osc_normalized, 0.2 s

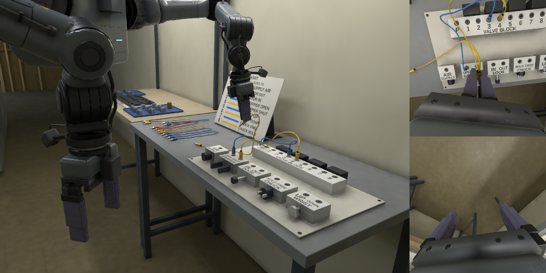R 260 -383 157, 0 0 -100, 0 100 0, 94. L 452 236 202, 17 8 -98, 45 -89 0, 11. Base. Camera 549 -805 456, -21 93 -30, 97 23 1

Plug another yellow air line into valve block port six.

[0.000, 0.000, 0.000, 0.000, 0.000, 0.000, -1.00, 0.229, -0.066, -0.013, 0.102, -0.203, -0.024, 1.00, 0.000, 0.000, 0.000]
